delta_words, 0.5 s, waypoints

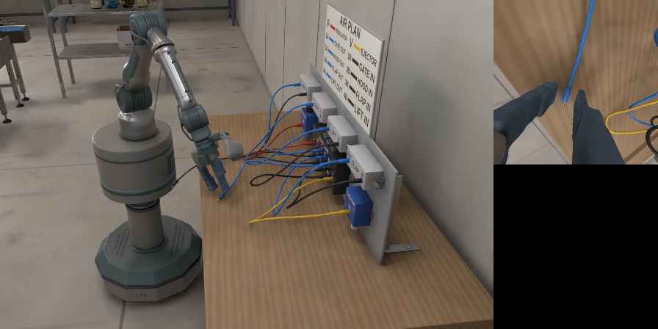R -89 820 1275, 35 92 -19, 81 -40 -43, 32. Base. Camera 1663, -1 50 87, 100 1 0

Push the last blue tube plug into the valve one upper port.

R right 6 down 23 away 3 tipaway 0 close 21 B500500500
